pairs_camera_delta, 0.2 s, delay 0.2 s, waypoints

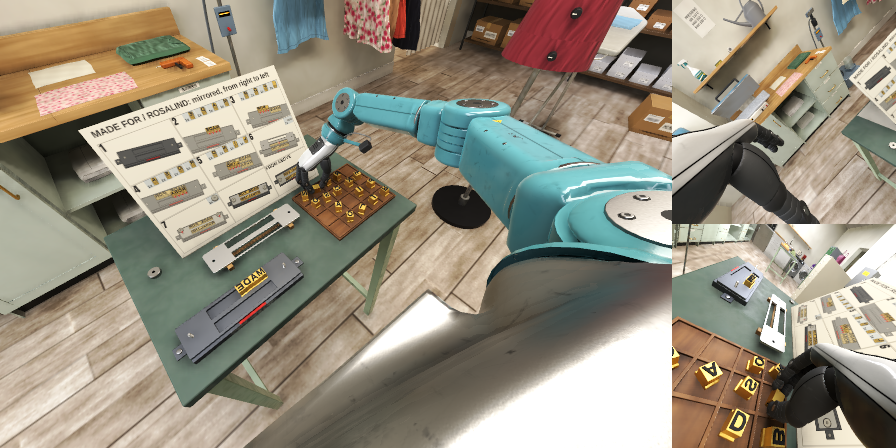R -56 -105 706, 0 62 78, -93 28 -22, 16, tips 15 30 125, 24 61 126, 7 62 126. L -551 15 116, 0 62 79, 61 62 -49, 96, tips 15 12 123, 21 -106 124, 4 -106 125. Base. Head -38 52. Camera 520, 0 -62 -79

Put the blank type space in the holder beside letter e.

R: position x=+0 y=-9 z=-12 rotation rx=+0.3 ry=-0.5 rz=+0.1 grip=-15 thumb thumb_x=+1 thumb_y=+11 thumb_z=-3 index index_x=-1 index_y=-4 index_z=-2 middle middle_x=-1 middle_y=-3 middle_z=-2 | L: position x=+0 y=-1 z=+0 | base forward=+0 left=+0 turn_left=+0.0 | head pan=+0.1 tilt=+0.0
